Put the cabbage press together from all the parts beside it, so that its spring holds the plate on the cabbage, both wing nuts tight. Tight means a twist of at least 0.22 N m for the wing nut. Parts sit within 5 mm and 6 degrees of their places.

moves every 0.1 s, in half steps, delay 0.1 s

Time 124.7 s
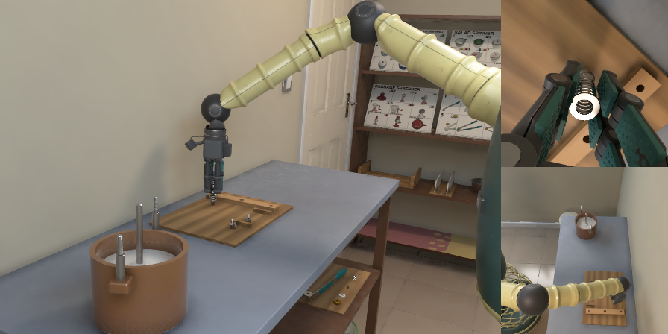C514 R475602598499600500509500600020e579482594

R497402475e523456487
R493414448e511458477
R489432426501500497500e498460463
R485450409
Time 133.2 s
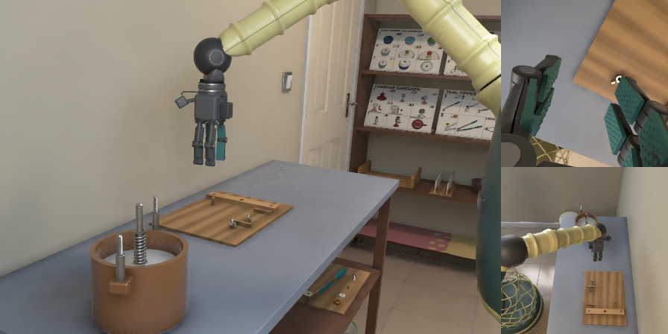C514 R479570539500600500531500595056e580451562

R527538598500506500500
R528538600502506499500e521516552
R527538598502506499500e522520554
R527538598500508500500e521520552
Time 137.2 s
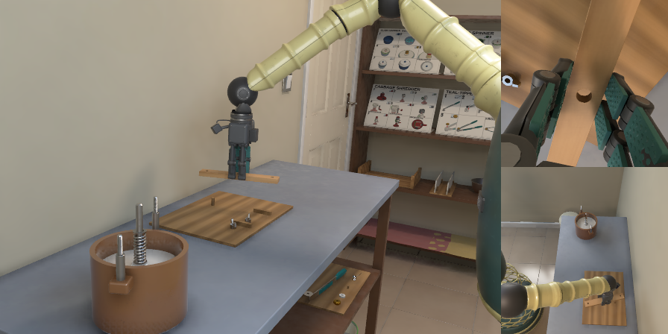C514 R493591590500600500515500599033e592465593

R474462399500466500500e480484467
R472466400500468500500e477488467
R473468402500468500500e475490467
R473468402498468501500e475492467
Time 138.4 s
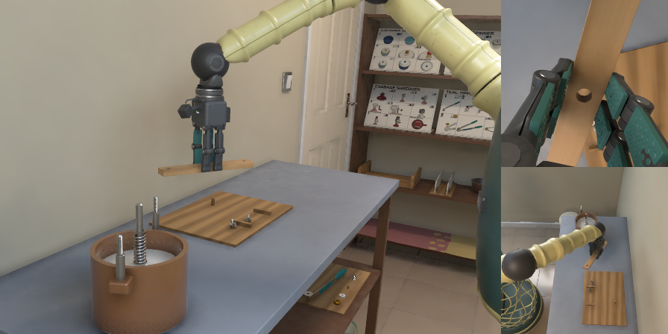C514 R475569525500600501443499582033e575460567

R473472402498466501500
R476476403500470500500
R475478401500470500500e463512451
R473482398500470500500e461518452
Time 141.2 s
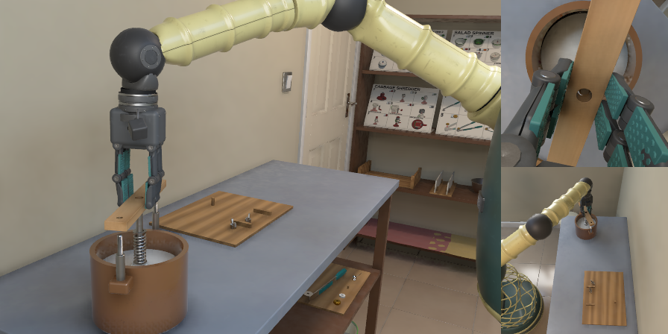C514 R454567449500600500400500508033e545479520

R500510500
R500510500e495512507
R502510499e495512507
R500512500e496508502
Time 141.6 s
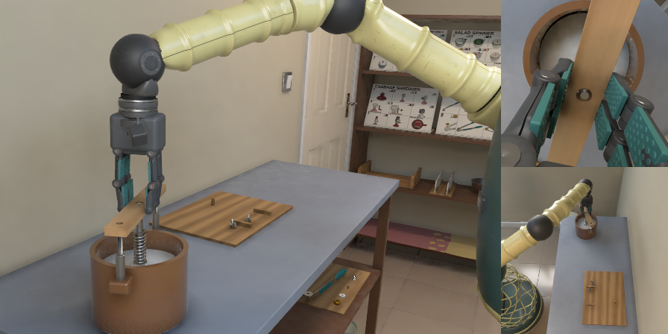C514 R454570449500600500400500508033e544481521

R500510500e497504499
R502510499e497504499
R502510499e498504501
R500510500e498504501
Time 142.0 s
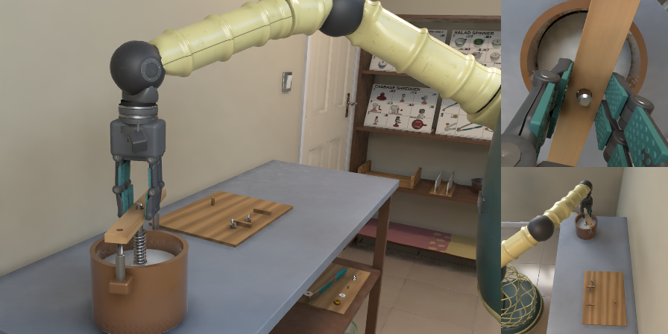C514 R454572448500600500400500508033e544482521

R500510500e497504499
R500510500e497504499
R502510499e498504501
R500510500e498504501
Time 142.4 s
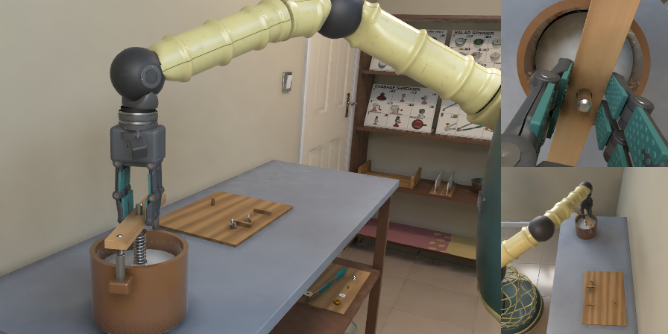C514 R454575448500600500400500508033e543483521

R500512500e497506499
R500510500e497506499
R502510499e496506502
R502510499e498504501
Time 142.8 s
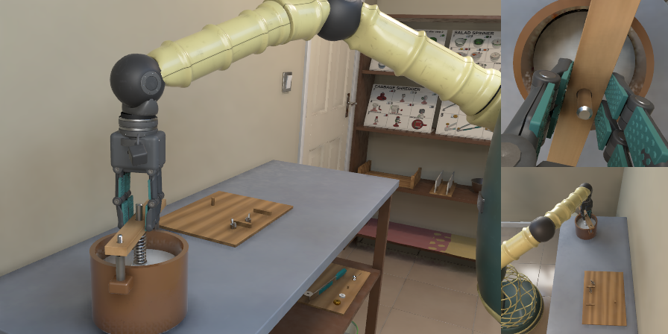C514 R454577449500600500400500508033e543484521

R500510500e497504499
R500506500e499502498
Re499500498
R500500500500500500500
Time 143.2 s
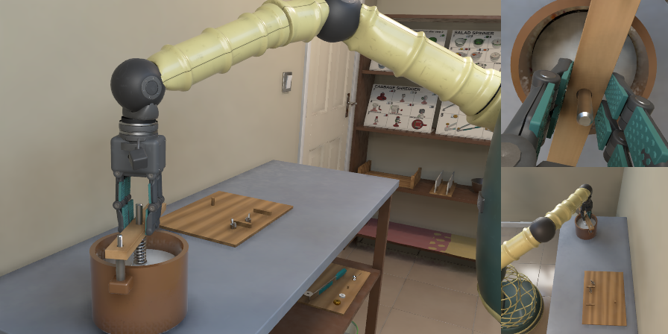C514 R454579449500600500400500508033e543485521

hold
R500502500500500500516
hold
hold
hold
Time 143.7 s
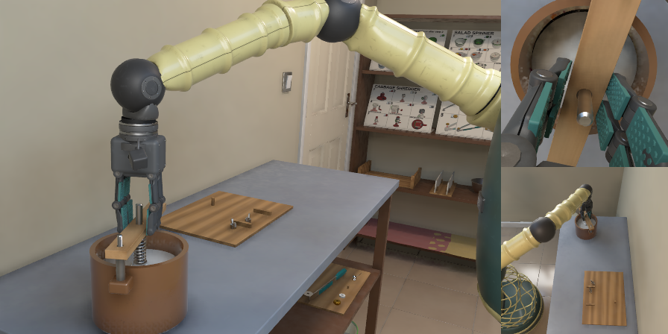C514 R454579449500600500400500508050e543485521

R500494500
R502472499
R502446499
R503420501500498500500
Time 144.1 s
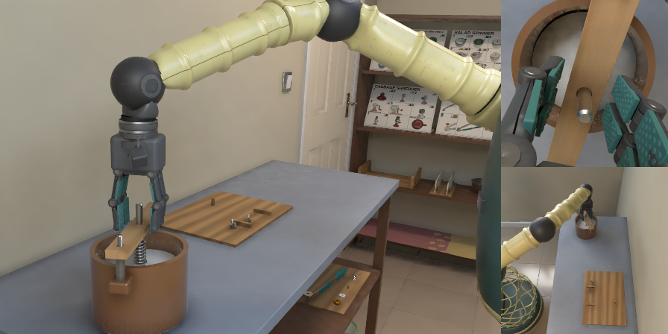C514 R454575449500600500400500508050e544482521

R504406509500496500500
R512414534500494500500e524462531
R522434560499492498500e528464558
R529464584499490498500e532468576
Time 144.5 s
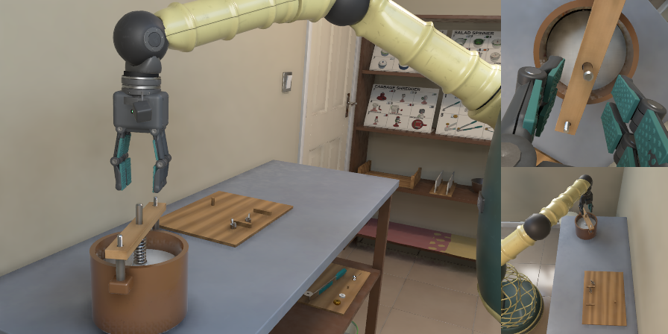C514 R456557453499600500400499504049e550473528

R533488595500492500500e532476585
R535504596502492499500e533484586
R536508598502492499500
R535514596499492498500
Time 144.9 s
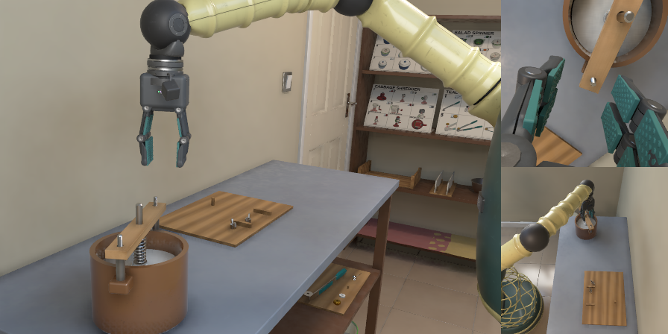C514 R463554474499600500400499498049e558468547

R535518596499492498500
R534528594502494499500e534504579
R533536591502494499500
R531544587499492498500
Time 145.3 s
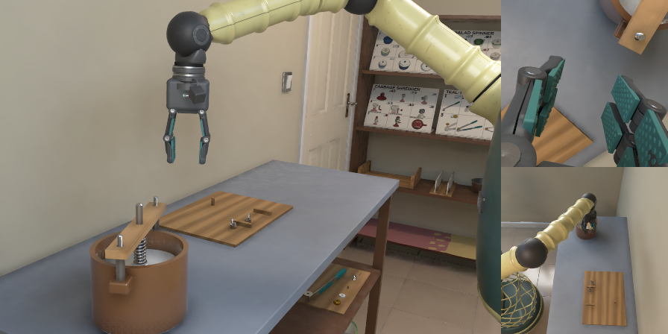C514 R471559495499600500400499492049e566468564

R530548585499492498500
R531554583502492499500e528522567
R530556581502492499500
R531558583500492500500
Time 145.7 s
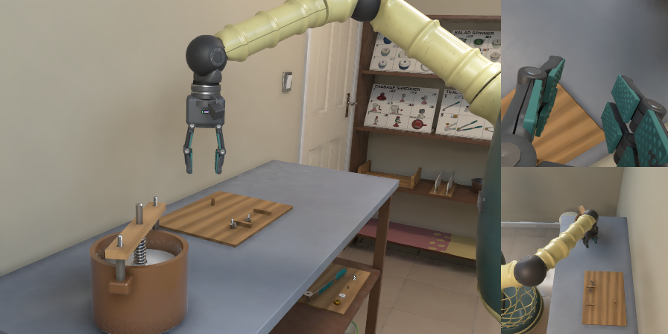C514 R478571513500600500401500486049e572473579

R530556581500492500500
R530556581502492499500e528530558
R527558580500492500500
R529560579500492500500
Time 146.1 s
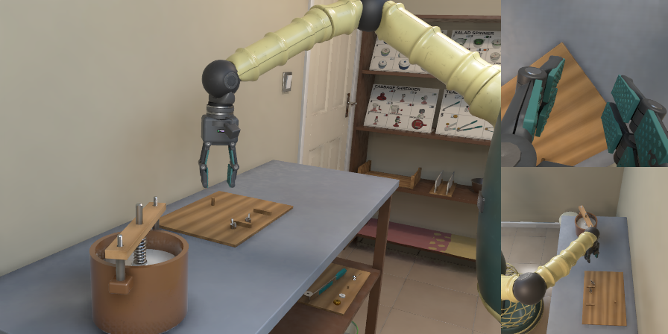C514 R484583531500600500402500480049e579479592

R530558581502492499500
R528556577502492499500e531532550
R526554572500494500500e530536548
R518554547500496500500e514530529
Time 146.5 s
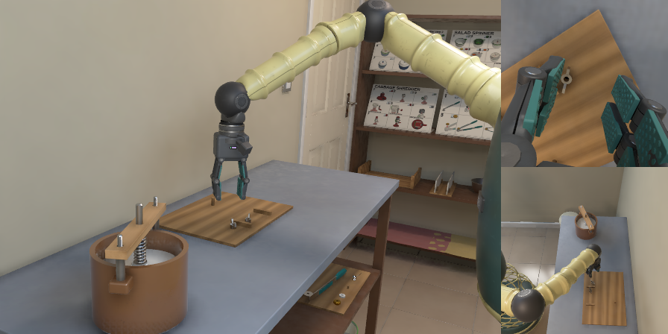C514 R491596549500600500403500474049e586486603

R508546516500496500500
R500526500
hold
hold
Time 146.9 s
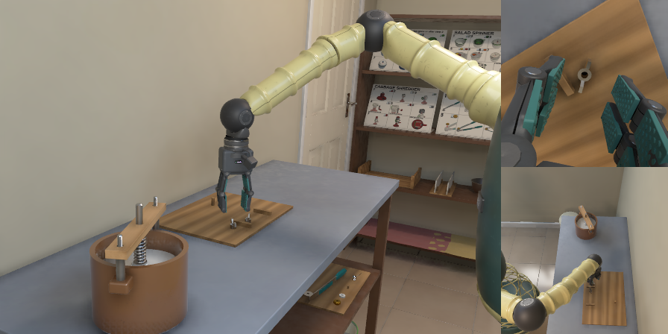C514 R492604553500600499404500472049e585489604

hold
R501520497500500500466
R501540497
R502544499
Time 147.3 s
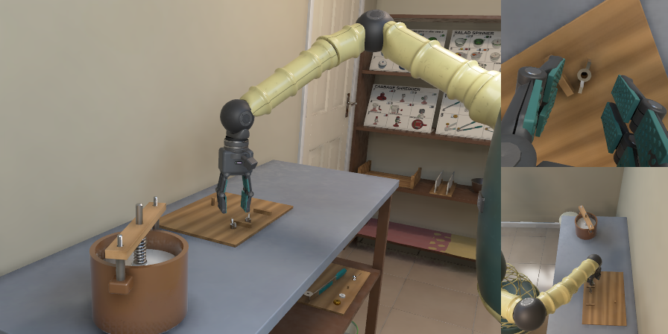C514 R493607553500600499404500472043e584491604

R500536500e488518499
R502520499e491514500
R502506499e499506503
hold
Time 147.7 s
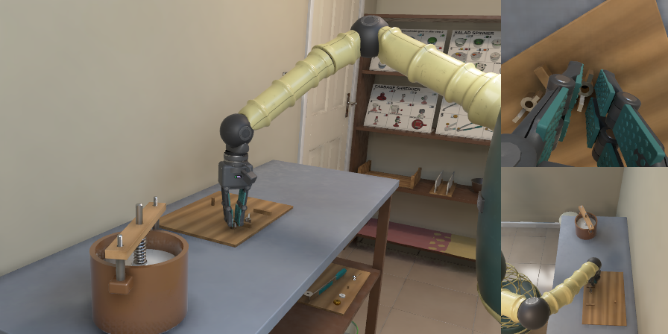C514 R493614553500600499404500472015e582493604

hold
R500500500502500499484
hold
R499498498
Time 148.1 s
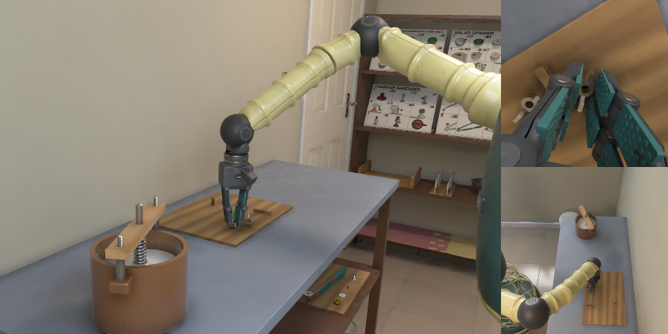C514 R493614553501600500404501472009e582493604

hold
hold
hold
R500486500
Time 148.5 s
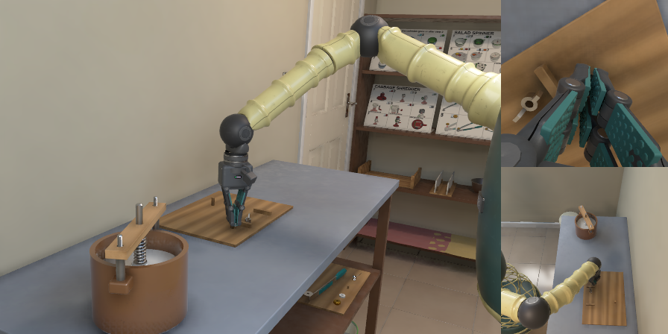C514 R493614553501600500404501472003e582493603

R500460500
R498432492e520470499
R495412480e517464494
R486408462e504460480
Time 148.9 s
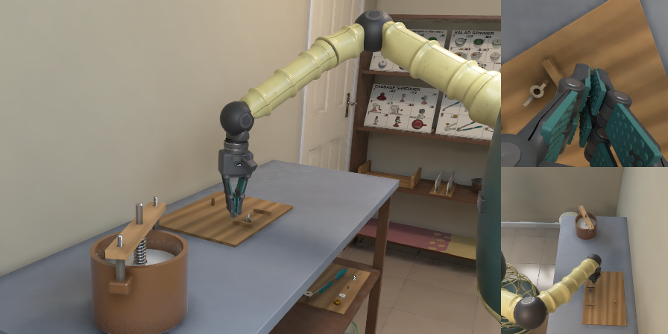C514 R492600551500600500404500472003e585487603

R477420442e485462465
R468434424e470468452
R464446415e462474445
R464454411e459478442
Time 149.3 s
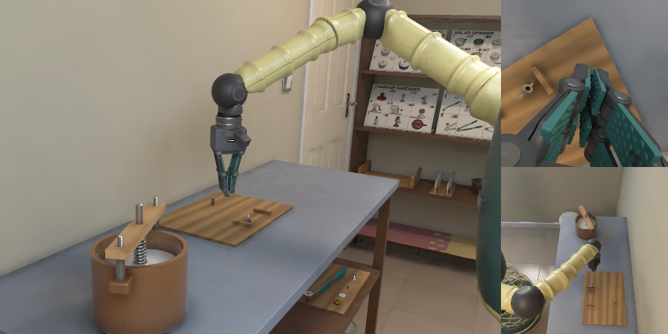C514 R486585536501600500404501472003e580479593

R463458409e458482440
R463458409e458484440
R463458409e459486438
R464460411e461486437
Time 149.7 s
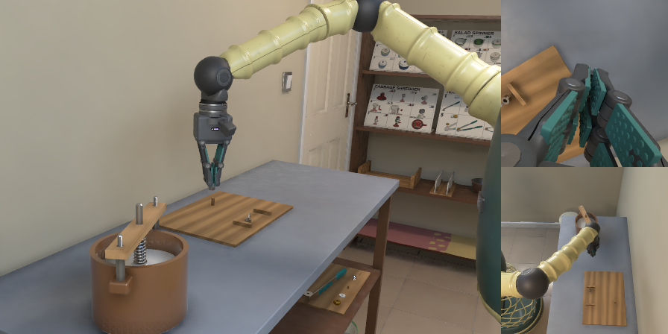C514 R477576517501600501404501472003e570476580

R465460408e462490434
R463460409e463490431
R463460409e464494431
R463462409e465496428
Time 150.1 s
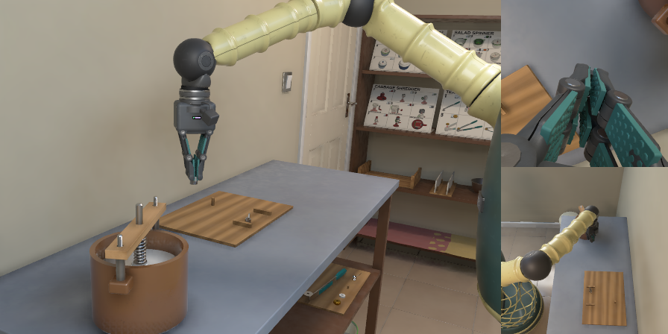C514 R469567497501600501404501472003e562474564

R462466407e464500424
R462472407e465502423
R464478406e464508422
R468488420e470512432
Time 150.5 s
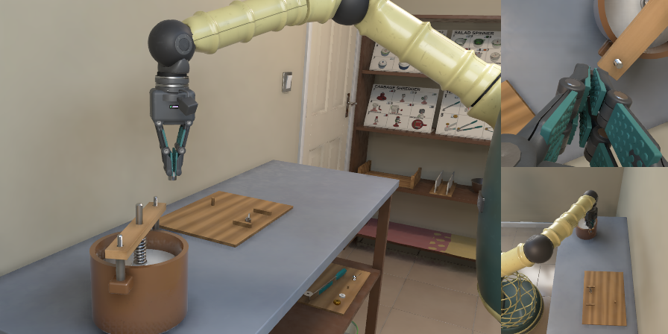C514 R461561476501600501404501472003e553475547

R477502442e478514450
R487508468e487510473
R495504489e496504491
hold
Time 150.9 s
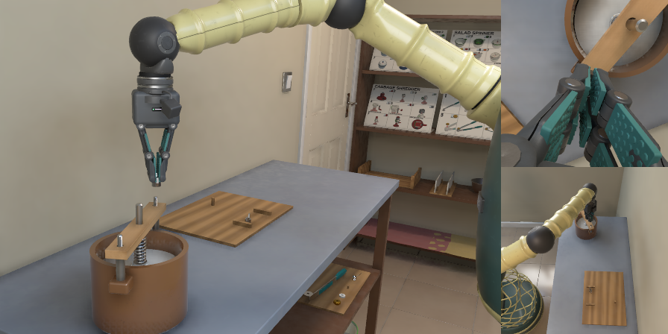C514 R457561468501600500404501472003e550477539

hold
hold
R497510512
R495522527
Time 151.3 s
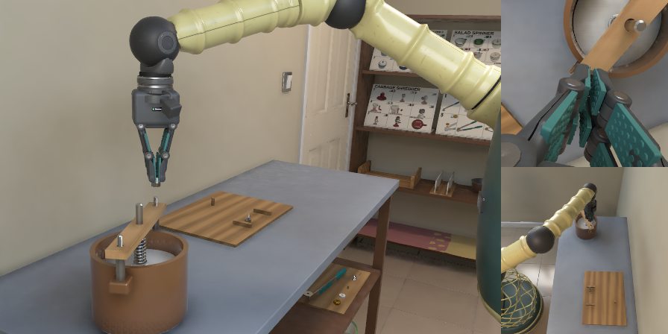C514 R457562469500600501404501472003e550477540

R494528525
R496528515
R498516505
R501504502501500502500
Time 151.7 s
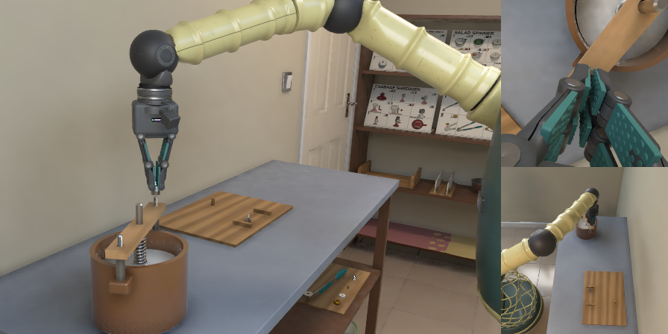C514 R456568473501600500404501472003e549479542

hold
hold
hold
R499500498
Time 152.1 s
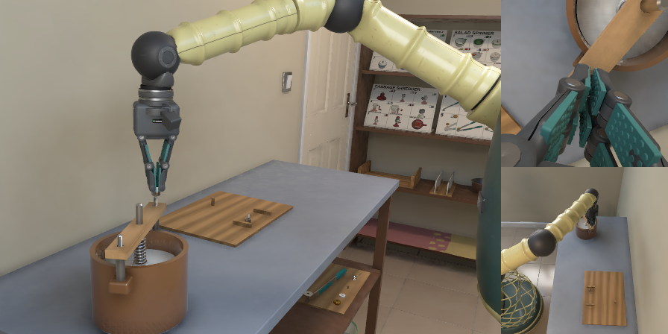C514 R456567473500600501404500472003e550479542

R499502498
R500506500
R498508501
R497510499
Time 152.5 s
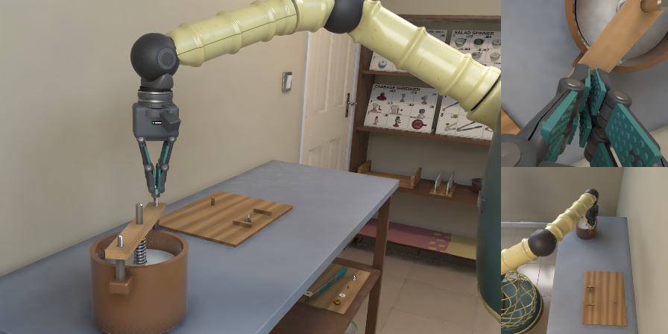C514 R456569473500600501404500472003e549480542

R499510498
R502510499
R500510500
R500510500
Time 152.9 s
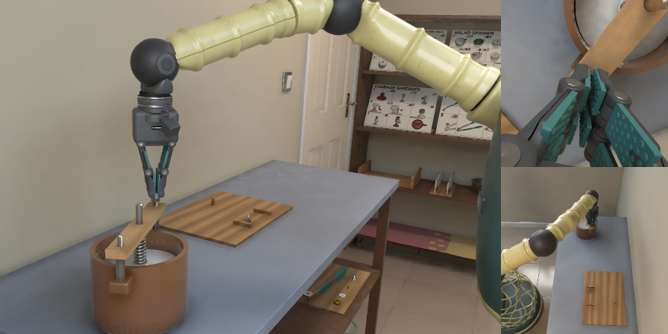C514 R456571473500600501404500472003e549480542

R500508500
hold
hold
R499504498499542498500e501496493
R499504498500584500500
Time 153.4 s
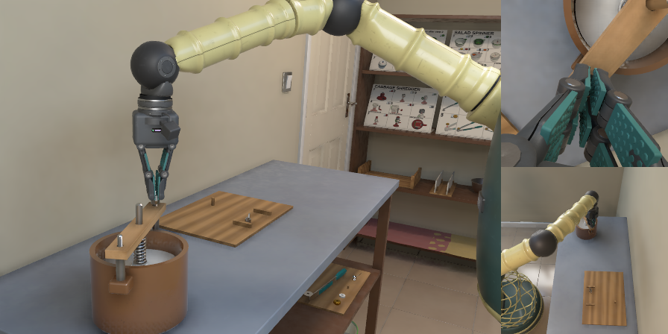C514 R456572473500600500403500476003e549480542

R501504497500600500500e509470469
R501504497500602500500
R501504497500602500500e509470464
R501504497500602500500
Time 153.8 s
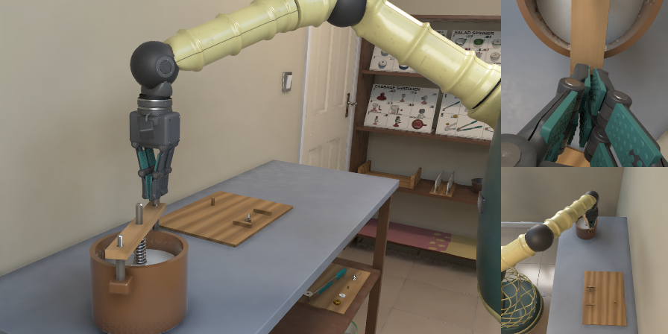C514 R456572473500600500412500548003e551473534

R501502497500602500500
R501502497500602500500
R501502497500602500500e511474453
R501502497502602499500
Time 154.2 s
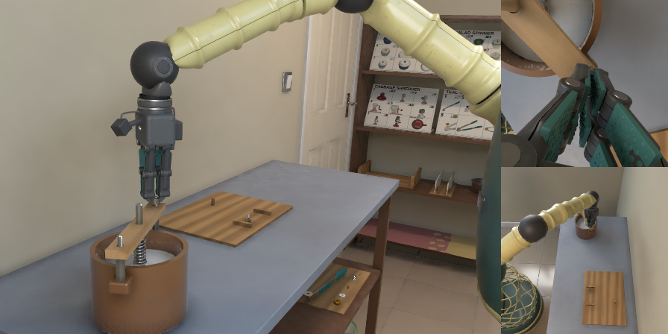C514 R456572473500600500471500596003e554467525

R501502497500600500500
R500502496500600500500e512478446
R500502496502600499500
R500502496502600499500
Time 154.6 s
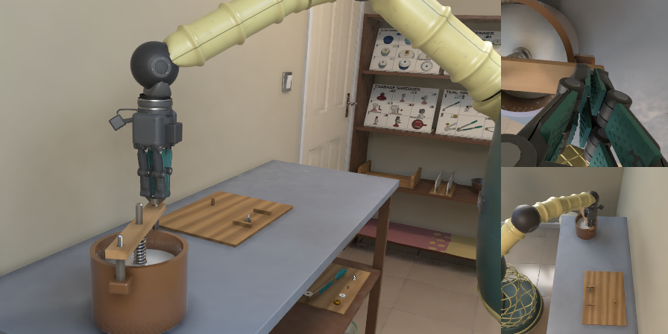C514 R456572473500600500545500589003e556461513

R500502496500596500500e512486443
R500502496500590500500e509490458
R500500496500588500500e504496476
R500500496500588500500e501500493
